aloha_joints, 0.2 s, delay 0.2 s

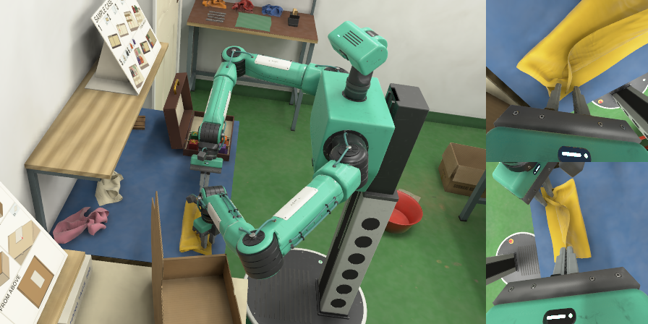R joints 88 19 -108 104 -94 48 -6, 502 77 885, 0 42 -91, 100 2 0, 2. L joints 75 54 -104 118 68 -71 25, 457 245 799, 0 0 -100, -70 -72 0, 24. Torso joints 646. Base. Camera 417 1350 2007, -3 -79 -61, -99 -6 13
[1.303, 0.944, -1.820, 2.066, 1.187, -1.244, 0.433, 0.22, 1.543, 0.328, -1.883, 1.811, -1.639, 0.835, -0.105, 0.02, 0.646, 0.000, 0.000, 0.000]

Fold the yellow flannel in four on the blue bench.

[1.303, 0.945, -1.820, 2.065, 1.189, -1.242, 0.430, 0.15, 1.543, 0.328, -1.883, 1.811, -1.639, 0.835, -0.105, 0.03, 0.646, 0.000, 0.000, 0.000]
